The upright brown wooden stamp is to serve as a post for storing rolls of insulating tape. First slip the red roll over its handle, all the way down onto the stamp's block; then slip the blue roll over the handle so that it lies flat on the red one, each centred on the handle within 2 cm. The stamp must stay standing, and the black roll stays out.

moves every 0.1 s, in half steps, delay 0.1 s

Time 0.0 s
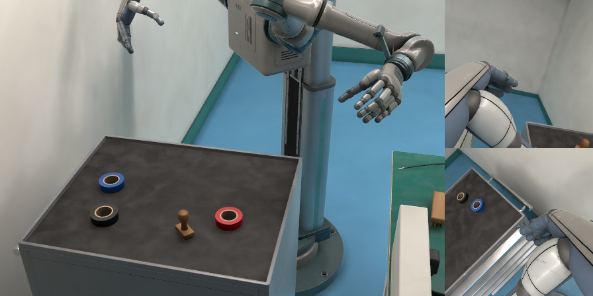C533 R440655639562557445422552466093t515490622i521603619m504605623r487605619l472601598e450615760 L564651526416549476490529595093t515510622i521397619m504395623r487394619l472398598e527613584

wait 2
Li501500500r500508502l500502501
Li502500500m501500500r500536501l501519507
Li502500500m502500500r501558485l504543503
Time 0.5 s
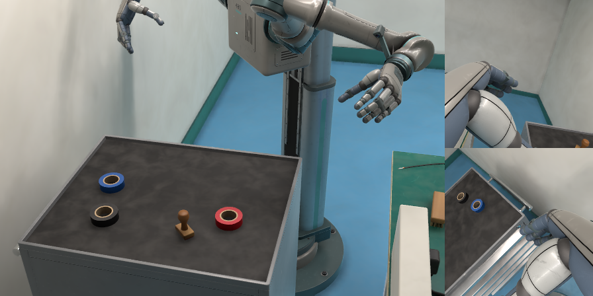C533 R440655639562557445422552466093t515490622i521603619m504605623r487605619l472601598e450615760 L564651526416549476490529595093t515510622i522397619m504395623r487400621l472400599e527613584

Lr503559464l509560482
Lr504537462l509547467
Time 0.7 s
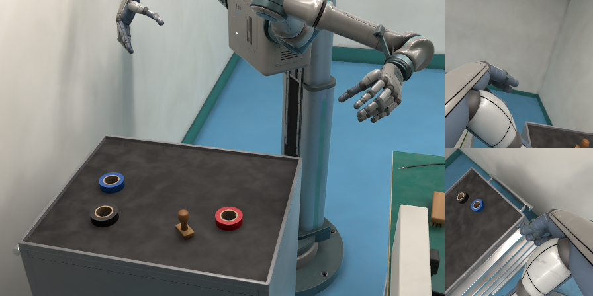C533 R440655639562557445422552466093t515490622i521603619m504605623r487605619l472601598e450615760 L564651526416549476490529595093t515510622i523397619m505395623r487443614l474431605e527613584

Lr503515473
Ll502505488
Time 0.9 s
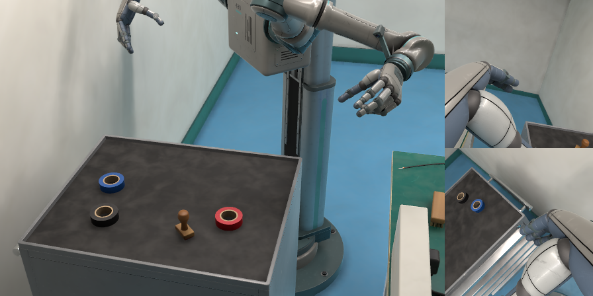C533 R440655639562557445422552466093t515490622i521603619m504605623r487605619l472601598e450615760 L564651526416549476490529595093t515510622i523397619m506395623r491466586l480464581e527613584

Lr500501495l501501498
Ll501501498e508486508
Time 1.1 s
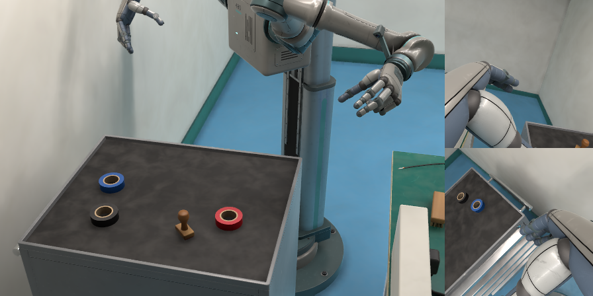C533 R440655639562557445422552466093t515490622i521603619m504605623r487605619l472601598e450615760 L564651526416549476490529595093t515510622i523397619m506395623r491468580l481466574e527613584

Le519466522
Lr500500498l501501498e528452533
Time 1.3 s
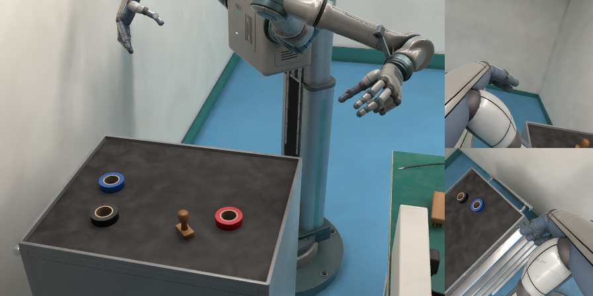C533 R440656639562557445422552466093t515490622i521603619m504605623r487605619l472601598e450615760 L564651526416549476490529595093t515510622i523397619m506395623r491468579l481467573e529609587

Ll501500498e536450537
Le539454540
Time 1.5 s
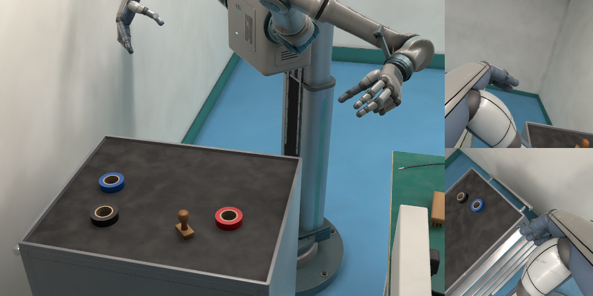C533 R440655639562557445422552466093t515490622i521603619m504605623r487605619l472601598e450615760 L564651526416548476490529595093t515510622i523397619m506395623r491468578l481468572e533604591

Le540456542
L502500501l501500500e544460543
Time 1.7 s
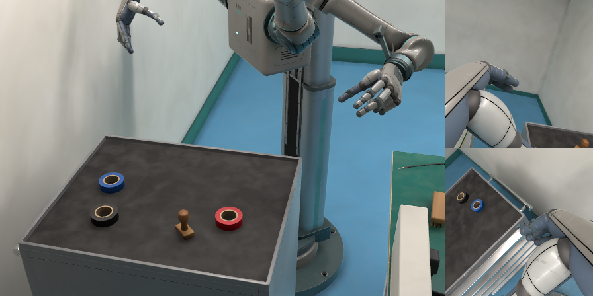C533 R440656639562557445422552466093t515490622i521603619m504605623r487605619l472601598e450615760 L564651526416548476490529595093t515510622i523397619m506395623r491468578l481468571e537599595

L502498501e548464544
Lt500498500i500502501m500502500e548468544
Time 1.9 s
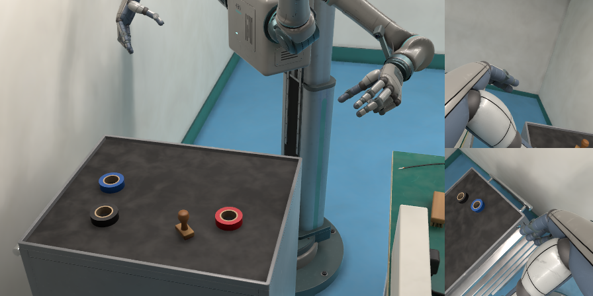C533 R440656639562557445422552466093t515490622i521603619m504605623r487605619l472601598e450615760 L564651526416548477490529595093t515510622i523397619m506395623r491468578l481468571e543595600

L488506497503494497500t500494500i500503501m500503500e514480531
L472518495507488496500t500487502i500505502m500506501r500501498l501500498
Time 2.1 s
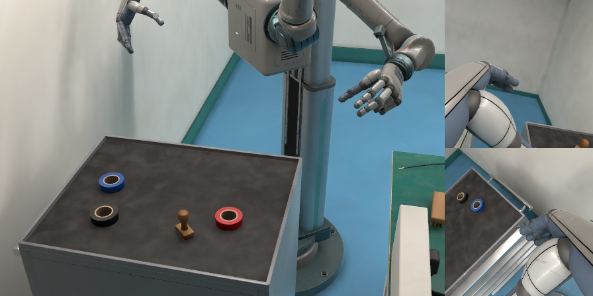C533 R440655639562557445422552466093t515490622i521603619m504605623r487605619l472601598e450615760 L564651526416549476490529595093t515509622i523398619m506396623r491468578l481468571e545593604

L453530489510482492500t500495500i500504501m500505500r500501500l501500500
L436540485515476490500t500497500m500504500
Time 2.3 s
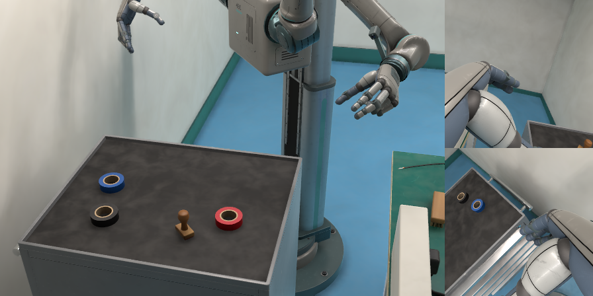C533 R440655639562557445422552466093t515490622i521603619m504605623r487605619l472601598e450615760 L561654525418551473485526595086t515501623i523401620m506400623r491469577l481468570e538593604

L429546485518472488500t500500499i500502501m500503500r500500501
L429546487518472488500t500498499i501500500m500504500
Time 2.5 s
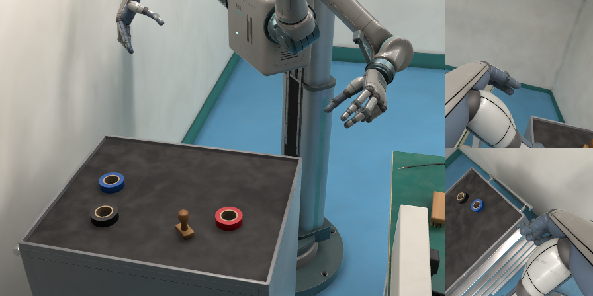C533 R440655639562557445422552466093t515490622i521603619m504605623r487605619l472601598e450615760 L553659523423556469477521595084t515501623i523402621m506402623r491469578l482468570e524597605

L431546485518472488500t500500501i500507501m500498500
L432546484518472488500t500483501i500514503m500507501r500501497l501500497
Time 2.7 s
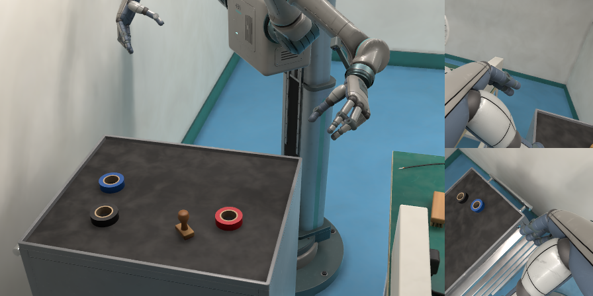C533 R440656639562557445422552466093t515490622i521603619m504605623r487605619l472601598e450615760 L546664521430562465467516593081t515500622i524403621m506404623r491469578l482468571e510602608

L429548485518472488500t500500499i500499500m500499500r500500499l501500500
L429548485518472488500t500502499i500497500m500502500
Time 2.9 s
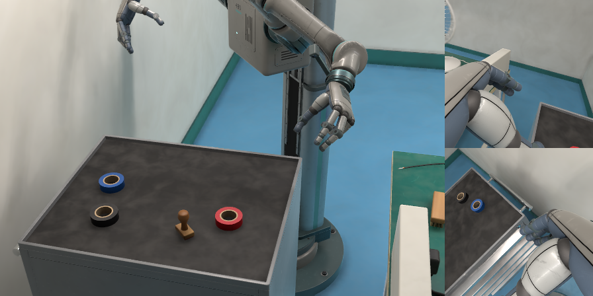C533 R440655639562557445422552466093t515490622i521603619m504605623r487605619l472601598e450615760 L539669519437567462458511590069t515492623i524412623m506406624r491469577l482468569e499609613

L431546485516472488500i500495499m501499499r500499501
L430546483518470488500
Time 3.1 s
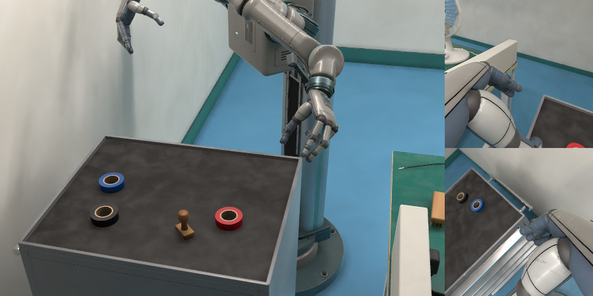C533 R440656639562557445422552466093t515490622i521603619m504605623r487605619l472601598e450615760 L531675518444573461449507586076t515497622i524406622m506405624r491469578l482468570e491616619

L432548484520470489500e475518545
L436548485518470488500e509476527
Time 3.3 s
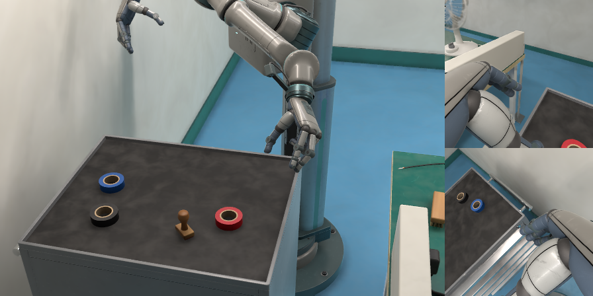C533 R440655639562557445422552466093t515490622i521603619m504605623r487605619l472601598e450615760 L524680516452578460440504580077t515498622i524406622m507405623r491468578l482468570e488618624

L464544486515472490500e567416491
L474524489508482494500e631374461
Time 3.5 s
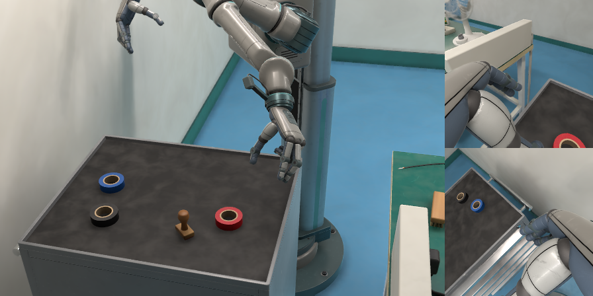C533 R440656639562557445422552466093t515490622i521603619m504605623r487605619l472601598e450615760 L517686514460583461432502573078t515498622i524406622m507405623r491468578l482468570e494610624

L468506487501494496500e644394452
L469504492501496496500e612442454
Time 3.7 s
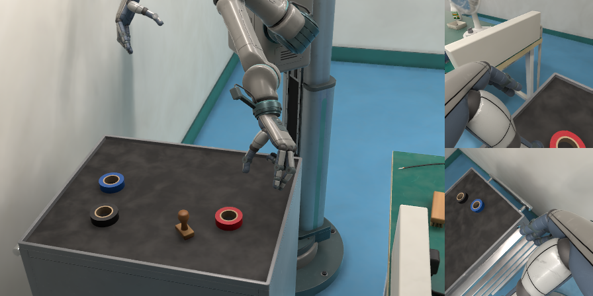C533 R440656639562557445422552466093t515490622i521603619m504605623r487605619l472601598e450615760 L515688513463584460428501570078t515498622i524406622m507405623r491468578l482468570e510598619

L474514497507490496500e569476459
L472518495507488496500
